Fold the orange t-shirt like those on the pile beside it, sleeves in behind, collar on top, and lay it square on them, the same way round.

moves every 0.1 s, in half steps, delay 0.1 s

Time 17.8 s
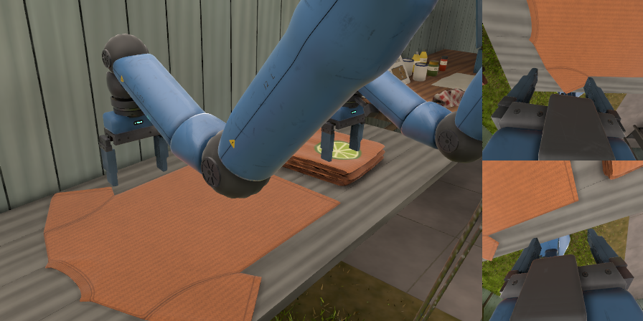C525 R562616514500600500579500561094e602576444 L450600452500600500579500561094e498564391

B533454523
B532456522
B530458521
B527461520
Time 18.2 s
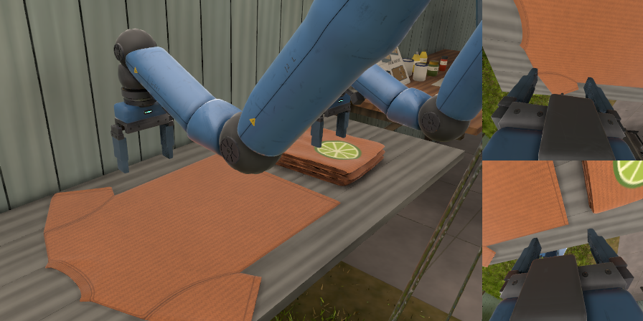C525 R558616538500600500574500567094e603576475 L451600468500600500574500567094e504564413

B524466518
B521471515
B517476512
B513482509
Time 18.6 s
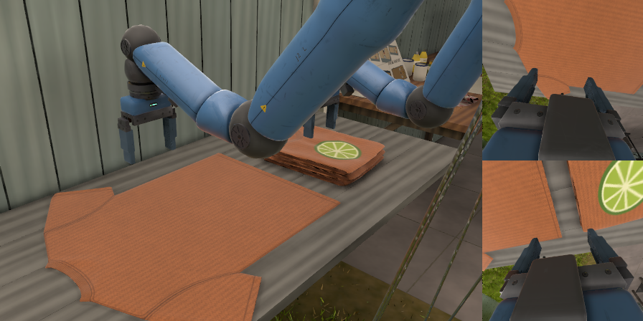C525 R555616551500600500571500570094e603576488 L451600476500600500571500570094e507564423

B508488506
B504495502
hold
hold
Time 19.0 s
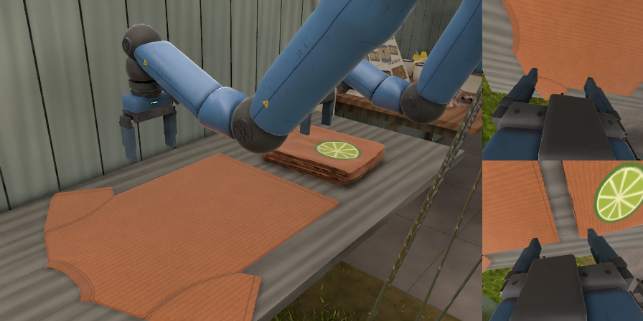C525 R554616556500600500570500571094e602576495 L451600479500600500570500571094e507564428

hold
hold
hold
R502504496502500502497 L513506490502500502497
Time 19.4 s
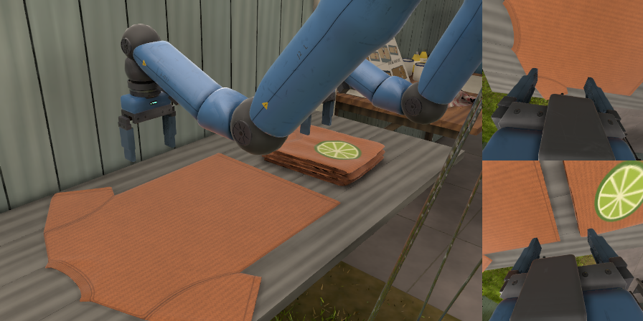C525 R554616555500600500570500571094e602576495 L451600478500600500570500571094e507564428

R504504484505500505500 L525512475505500505494
R505502476507500507500 L531514462507500507500
R505502472509500509500 L536514456509500509500
R506504470509500511492 L540518453509500509495
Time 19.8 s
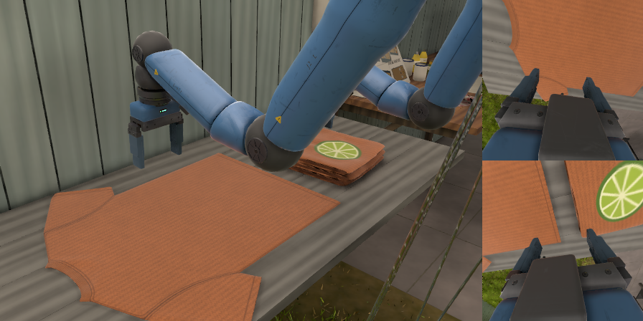C525 R555617551495600505570500571091e607579489 L457603472495600505570500571088e516572419

R506506470509500511487 L544522451509500509490
R506508470511500509500 L547524449511500511500
R506508469511500511495 L547524447511500511495
R508506467511500511500 L549524444511500511500
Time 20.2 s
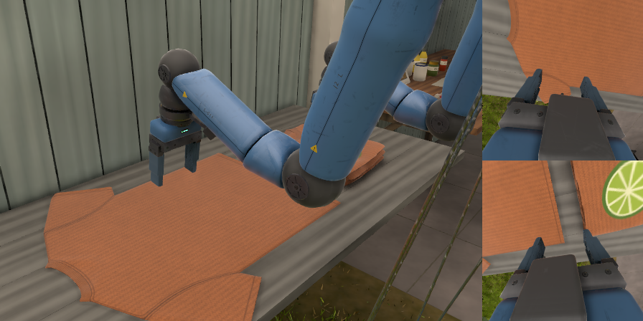C525 R556618545488599512570500572073e612581481 L466607462487598512570500571073e528579409

R508506465513500512495 L552524442511500511495
R506506465513500512500 L552524440511498511500
R506506467513500512495 L552526442513498512495
R508508467511500511500 L551526444513500512500
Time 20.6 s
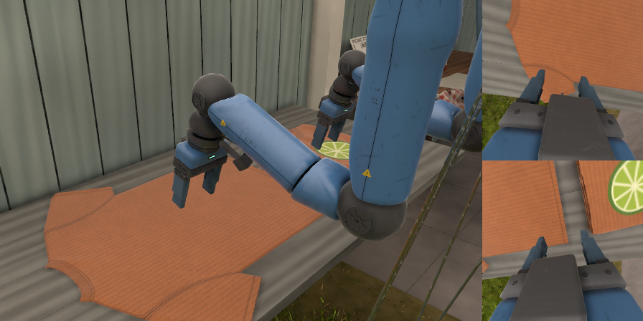C525 R557620538479596521570500572063e621583470 L477613449479596520569500572063e546583393

R506508467510498513495 L549524446511500511495
R506506469511498511500 L547522447509500511500
R506506470511500511496 L544520451509500511496
R505506472509500509500 L542518455509500509500
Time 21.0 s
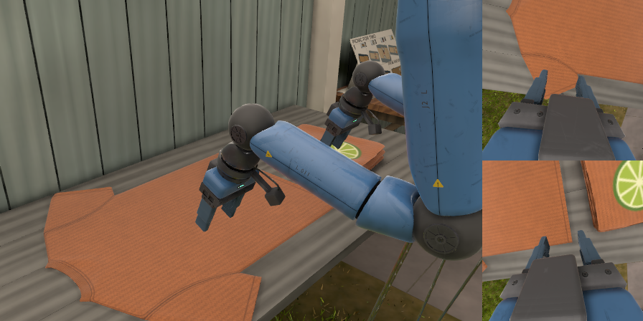C525 R559621531471591528569500572054e631582460 L488618437471591528569500572054e567579377

R505504474507500509500 L539518459509500509500
R502504480507500509500 L531516466507500507500
R504502484507500507500 L519508478505500505500
R503502490
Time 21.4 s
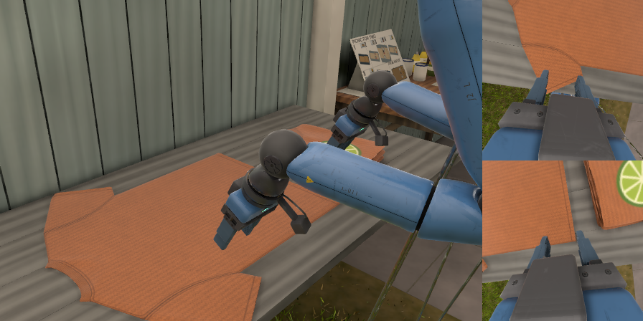C525 R560622525465587534569500572054e640580454 L496621429465588534569500572054e584572370

R500502496500500500497 L500502500500500500497
hold
R498500502
hold
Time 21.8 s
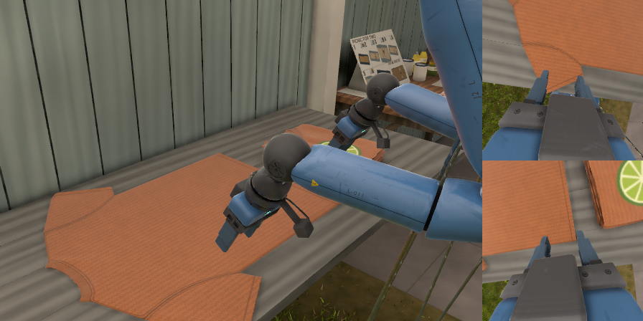C525 R560622525464587535570500572054e642579453 L496622429465587534569500572051e587571370

hold
hold
hold
hold
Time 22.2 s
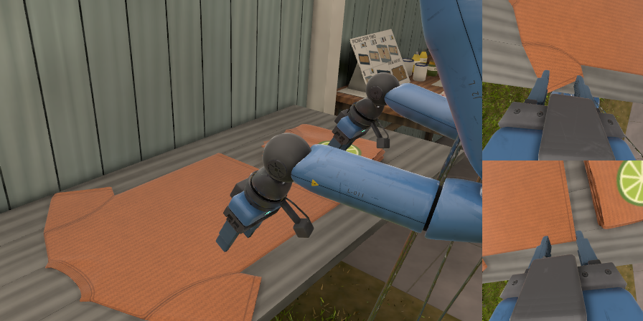C525 R560622525464587534570500572051e641579453 L496622429465587534569500572051e587571370

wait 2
R500500498
R498500498 L500498498
hold
R500500500
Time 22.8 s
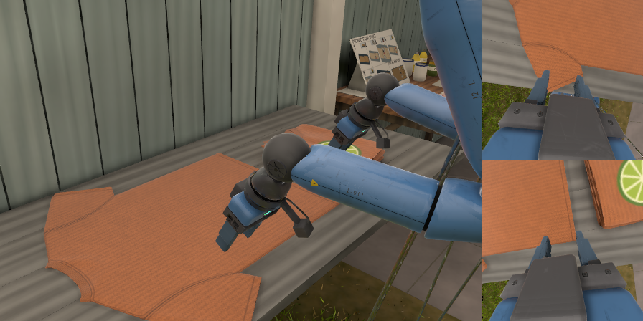C525 R560622524464587534570500572051e642579453 L496622428465587534569500572051e587571370

hold
hold
R500502500 L500504500
R500514500e500514500 L500514500e498514500
R500528500e500530500 L500528500e498532500
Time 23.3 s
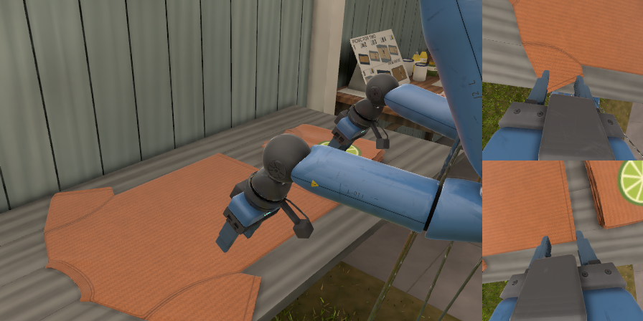C525 R560624524464587534570500572051e642580453 L496623428465587534569500572051e587572370

R500540500e500540498 L500542500e500542500
R500550500e502540498 L500550500e500542500
R500550500e500540498 L500548500e500542500
R500540500e500540500 L500542500e500540500
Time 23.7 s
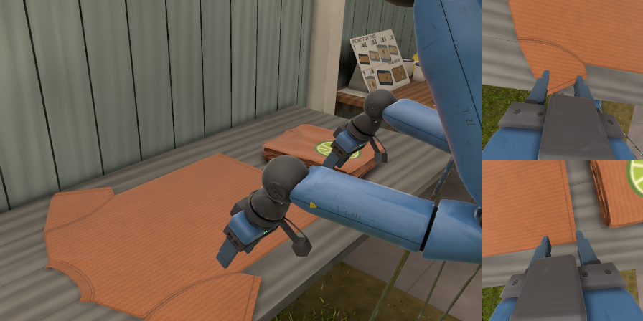C525 R560634525464587534570500572051e642589453 L496633428465587534569500572051e587581370

R500540500e500540500 L500540500e498540500
R500538500e500540500 L500538500e500540500
R500538500e500540500 L500538500e500540500
R500538500e500540500 L500538500e500540500
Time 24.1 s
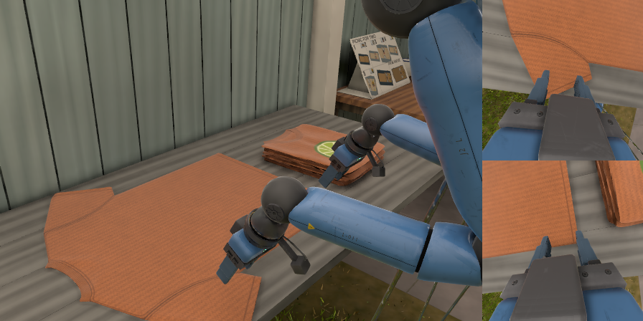C525 R560643525464587534570500572051e642598453 L496642428465587534569500572051e587590370

R500538500e500540500 L500538500e500540500
R500532500e500540500 L500532500e500540500
R500518500e500532500 L500518500e500532500
hold
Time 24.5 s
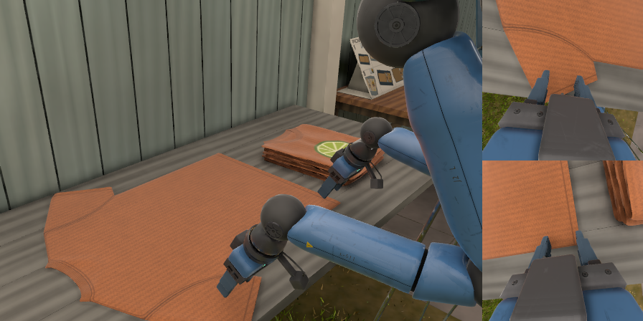C525 R560650524464587534570500572051e642605453 L496649428465587534569500572051e587597370

R500500500 L500500500
hold
hold
hold
R500510500 L500510500
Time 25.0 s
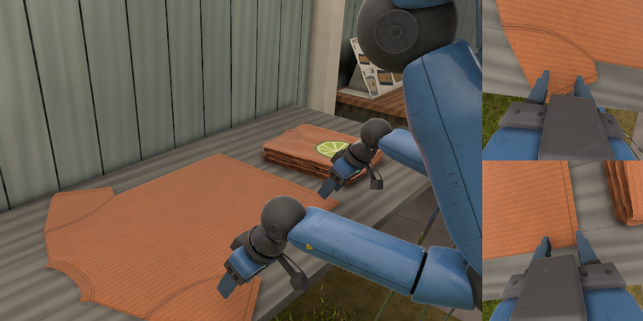C525 R560650525464587534570500572051e642607453 L496649428465587534569500572051e587599370

R500518498498500498500 L502520498498500498500
R500524498 L502526498
R500526498498500498500 L500530500498500498500
R500524498 L500528500
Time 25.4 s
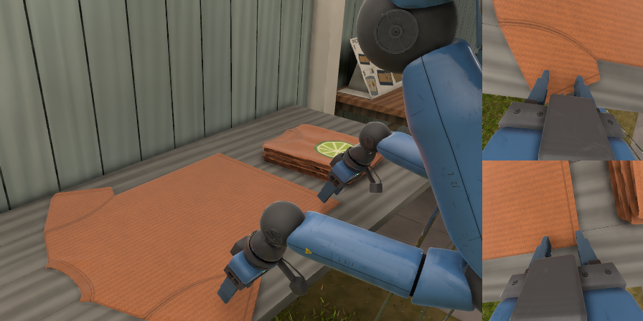C525 R560653524465587534570500572051e641607453 L496653428466588533569500572051e586599370

R498520500498500498500 L500522500498500500500
R500512500 L502512498
hold
hold
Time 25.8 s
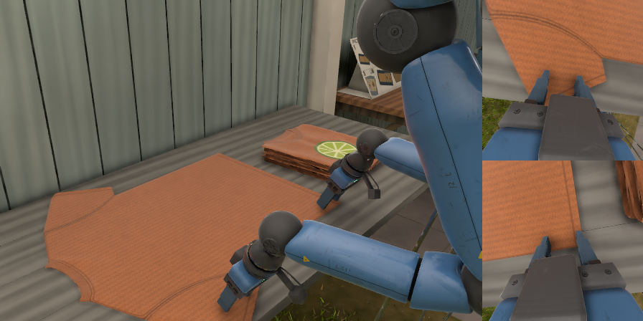C525 R560658524466588533570500572051e641607454 L496658428466588532569500572051e585599370

L500500500
R500500500
R500506500 L500506500
R500512500 L500512500
R500512500 L500512500
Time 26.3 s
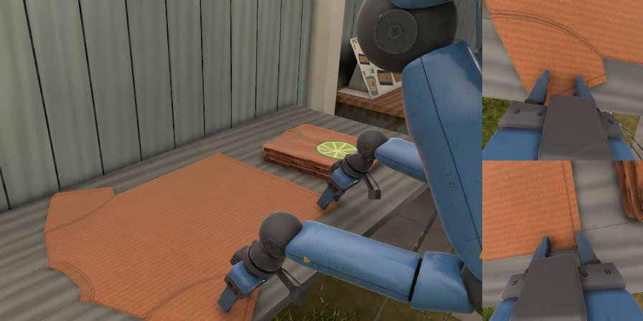C525 R560658524466588533570500572051e641607454 L496658428466588532569500572051e585599370

R500508500 L500510500
R500508500
hold
hold
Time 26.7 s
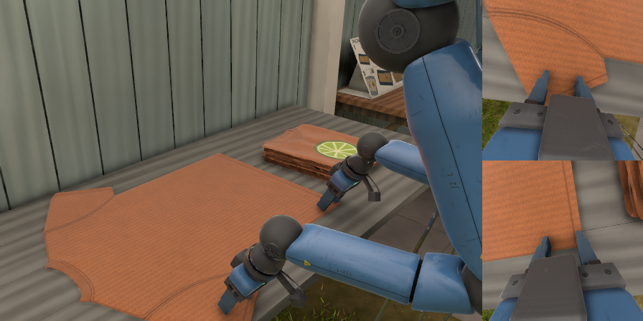C525 R560659524466588533570500572051e641607454 L496659428466588533569500572051e585599370

R498506498498500500490 L500506500498500498490
R497506496498500500490 L500506500498500498490
R495504495500500500490 L500504500498500500490
R495504493 L500504500500500500490
R495506493498500500490
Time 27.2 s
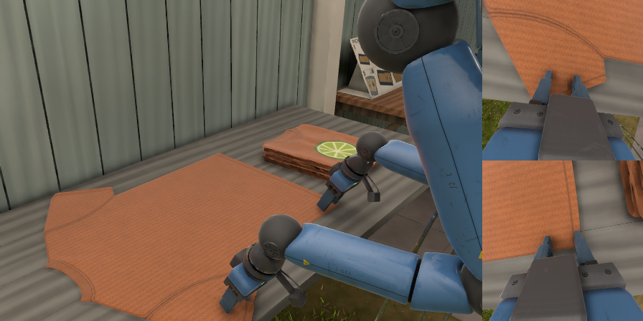C525 R559659523466588533570500572041e641607454 L496659428466588532570500572041e585599370

R495506495498500500490 L500504500500500498490
R495504495498500500490 L500504500498500500490
R495504493 L500504500498500500490
R495506493500500500490 L502504500500500498493
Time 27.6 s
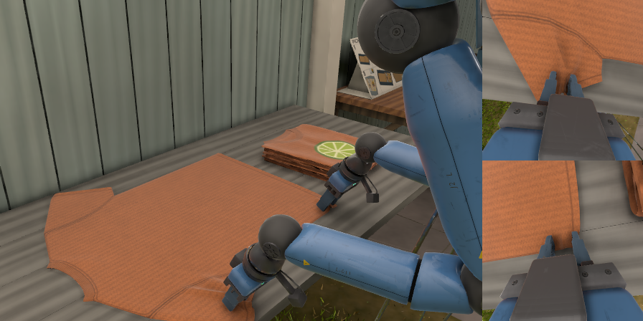C525 R558659522466588533570500572031e641607454 L496659428466588532570500572022e585599370

R495506493500500500490 L500504498500500498490
R495504493498500500490
R495506495 L500504500498500500494
R495506495498500498490 L500504500498500500494
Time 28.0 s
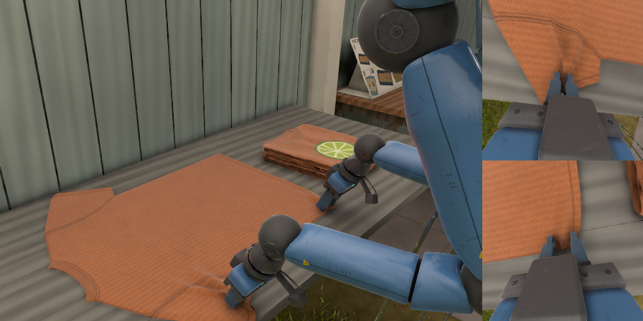C525 R557659521466588533570500572022e642607455 L496659428466588533570500572006e585599370

R495504493500498498490
R495504493500498500491
R497506496498500500494
hold
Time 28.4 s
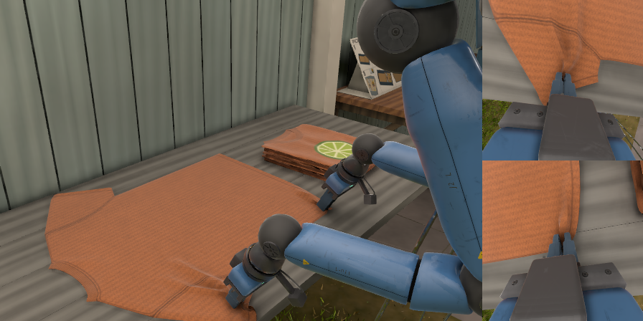C525 R556659520466588533569500572004e642607456 L496659428466588532570500572005e585599370

hold
R500504498500500500500
hold
hold
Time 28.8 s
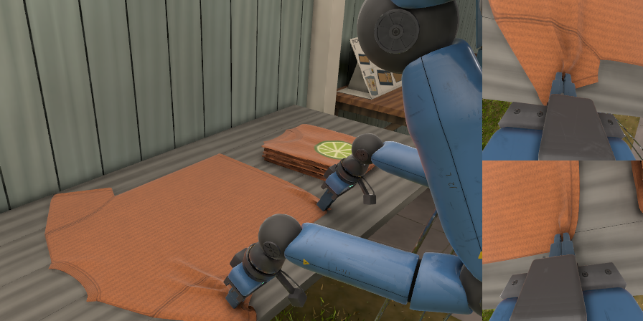C525 R556659520466588533569500572004e642607456 L496659428466588532570500572005e585599370

hold
R500490500 L500480500
R500476500 L498456502
R498470502 L495446505
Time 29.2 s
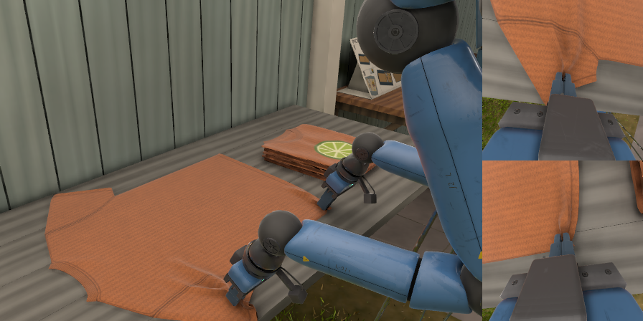C525 R556657520466588533569500572004e642607456 L496656428466589532570500572005e585599370

R496470503 L493448507
R495472505 L489450509
R493474505 L486452512
R491474509 L482454518
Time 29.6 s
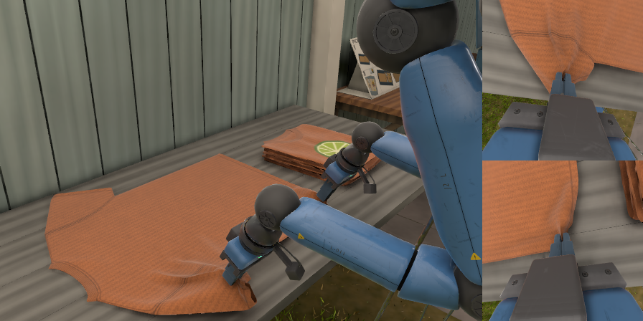C525 R555651521466588533569500572004e641608456 L494645430466589532570500572005e583600371

R489476511 L479456522
R489476511 L477458523
R488478513 L475460525
R486480514 L472462527
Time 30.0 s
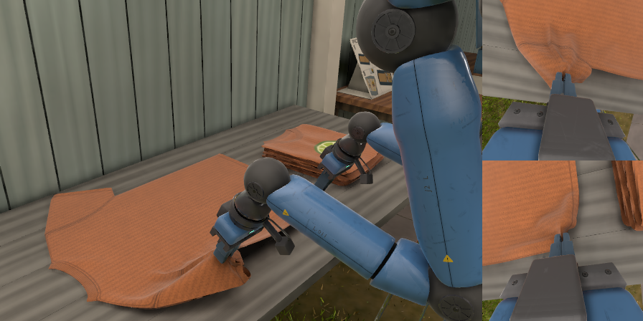C525 R553646523466588533569500572004e637608458 L489635435466589532570500572005e575604374

R484480514 L470466529
R484482516 L466468532
R482484518 L465472534
R482486518 L464476534
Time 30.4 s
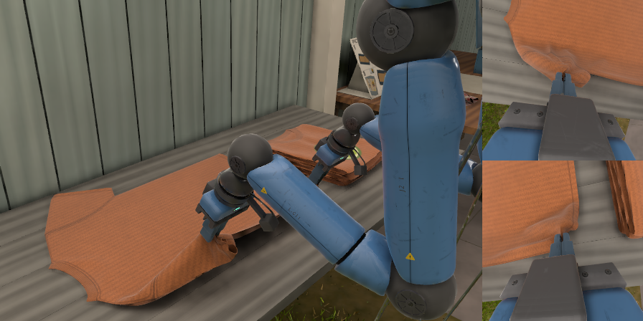C525 R549641527466588533569500572004e631609463 L482627443467589532570500572005e561609382

R482488518 L463480536
R479490520497500496500 L463482538498500498500
R479492520491500493500 L461486539495500495500
R479496522489500491500 L459492539493500493500
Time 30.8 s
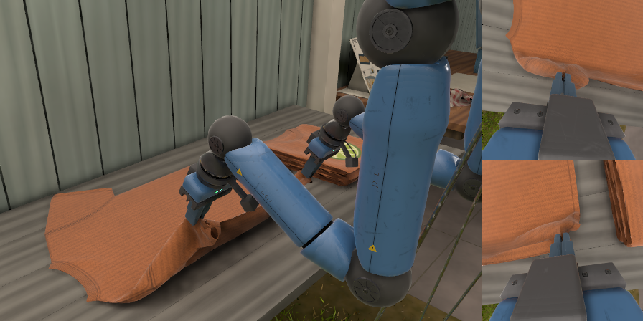C525 R545639531468590531569500572004e626610466 L474623450468589531570500572005e551610389

R479498522491500489500 L459496539493500493500
R477498521491500489500 L459498539495500493500
R479500520491500491500 L463500538495500493500
R489500511 L477500521497500496500
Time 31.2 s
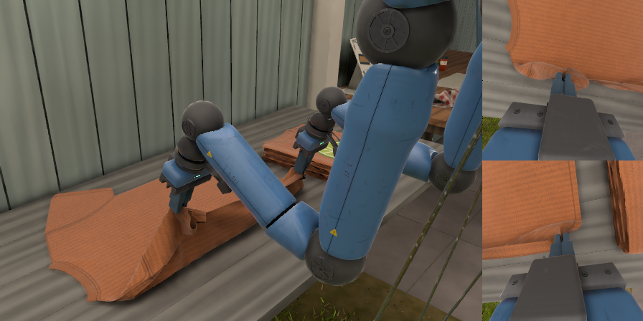C525 R540639536475594524569500572004e616609474 L465623458473593526570500572005e537609400

hold
L502498498
hold
hold
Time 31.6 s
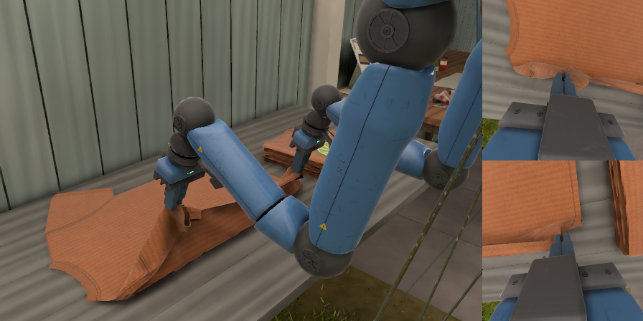C525 R539639536476594523569500572004e613609477 L463623460474593525570500572005e533608403

hold
hold
hold
hold
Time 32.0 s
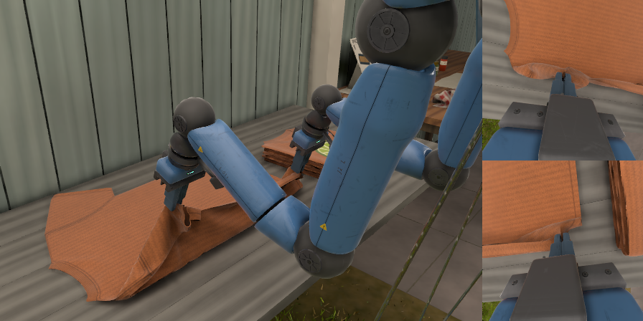C525 R539639536476594523569500572004e613609476 L463623460474593525570500572005e533608403

hold
hold
hold
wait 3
R491502509495500495500 L484504516496500498500
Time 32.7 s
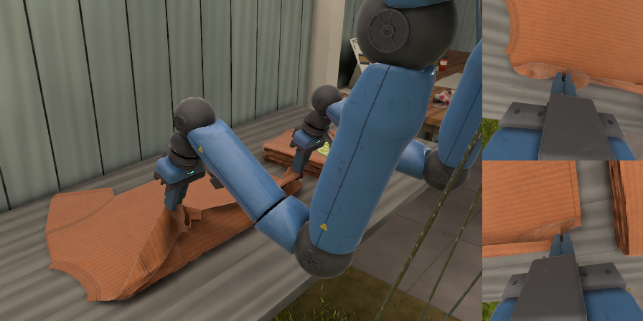C525 R539639536476594523569500572004e613609476 L463623460474593525570500572005e533608403

R482506518491500491500 L465510534495500493500
R479508522491500491500 L459516541493500493500
R479510522491500491500 L459520539493500493500
R481512520491500491500 L463520536493500493500
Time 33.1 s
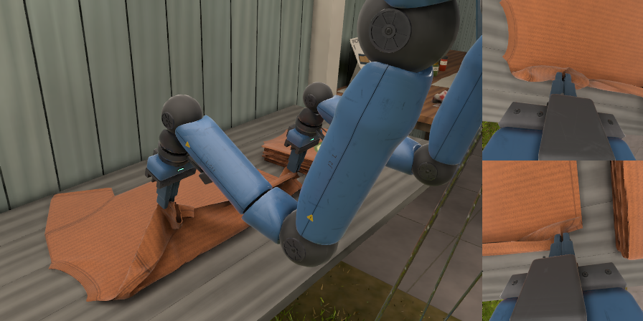C525 R536640539481597518569500572004e607607481 L457625466477595522570500572005e526605409

R484512516491500489500 L468522532493500493500
R486512514491500489500 L470526530495500493500
R484514514491500491500 L468528528495500493500
R484518514489500491500 L470532527493500495500
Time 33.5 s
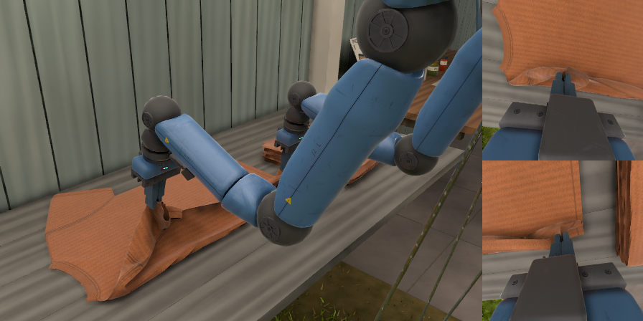C525 R532643544490599510569500572004e597603490 L449631474484597516570500572005e515600418

R486520514489500491500 L473536525493500495500
R488520513491500491500 L477540523495500493500
R491522509491500491500 L479540520495500493500
R491522507491500491500 L484542516493500493500
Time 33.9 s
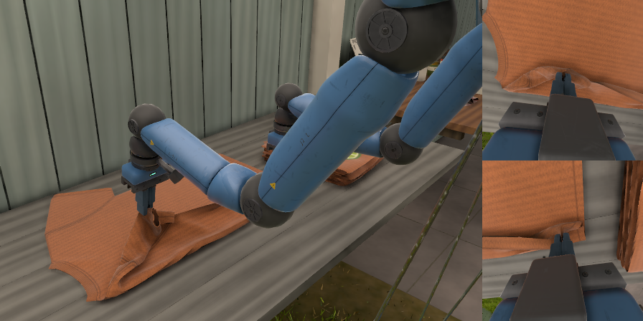C525 R529648546496600503569500572004e592600494 L443639479488599511570500572005e511596422

R493522507491500491500 L486544514493500493500
R495524505491500491500 L488546513495500493500
R496526503491500491500 L491546509495500495500
R498526502491500491500 L495546505495500495500
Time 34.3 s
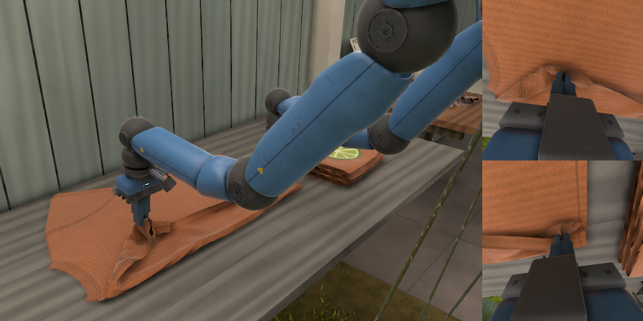C525 R527654548505600495569500572004e585595500 L440650483494600506570500572005e504589429

R500524500491500491500 L498544502495500493500
L500526500
R500504500
hold
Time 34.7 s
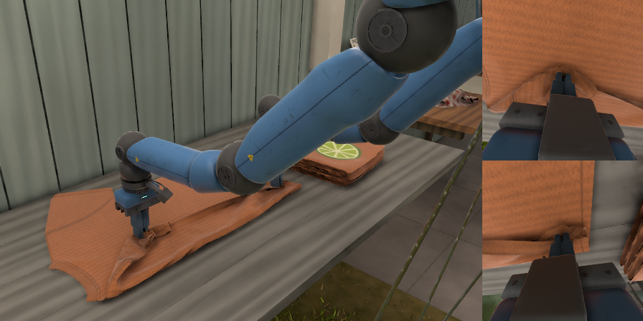C525 R527658548510599490569500572004e582592503 L439658483498600502570500572005e501586431

hold
hold
L500502500
hold
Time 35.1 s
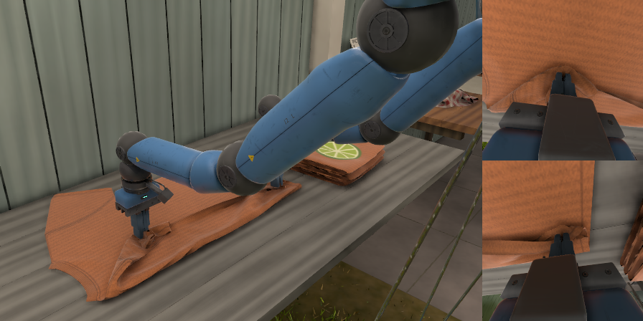C525 R527658548510599490569500572004e582592503 L439657483498600503570500572005e501586431

L500500500
hold
L500500500498500500514
hold
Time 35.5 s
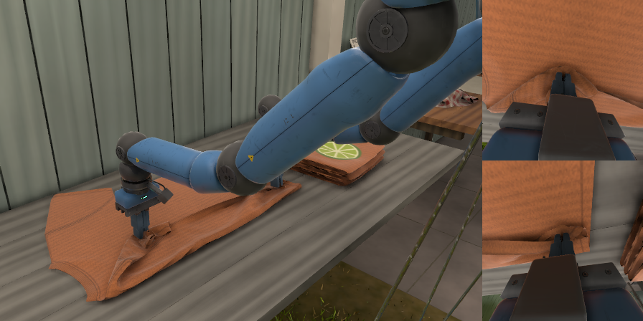C525 R527658548510599490569500572004e582592503 L439658483498600502570500572005e501586431

hold
hold
hold
hold
L500500500500500500523
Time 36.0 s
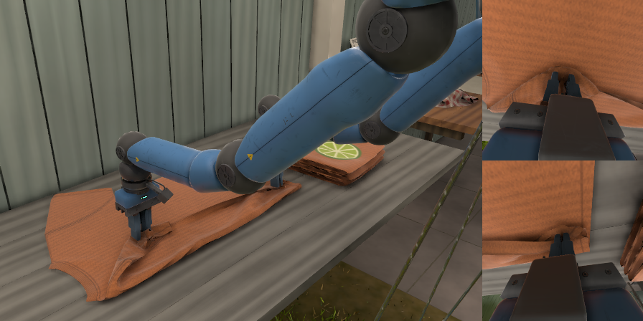C525 R527658548510599490569500572004e582592503 L439658483498600502570500572019e501585431

hold
hold
L500498500
L500496500500500500505
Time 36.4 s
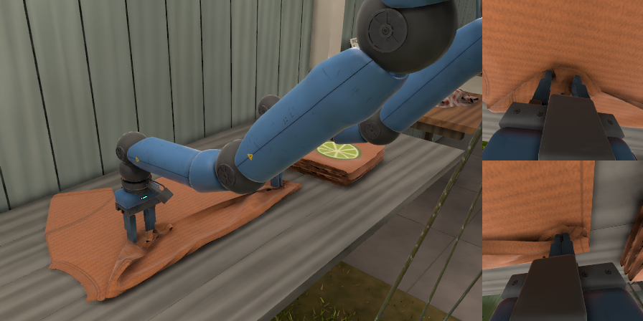C525 R527658548510599490569500572004e582592503 L439658483498600502570500572042e500585431

L500490502
L498478502
L498466502
L500458502504500502500
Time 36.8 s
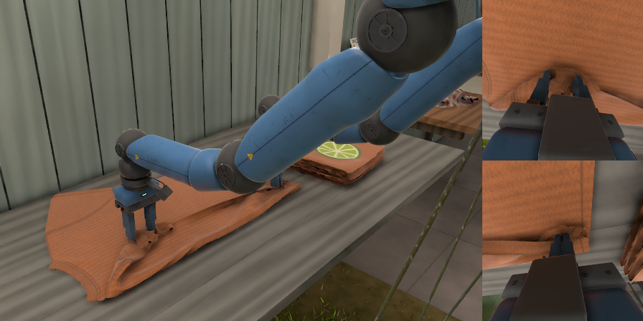C525 R527658548510599490569500572004e582592503 L439654484498600502570500572047e501586431

L500452502507500507500
L500458498509500509500
L500478498
hold
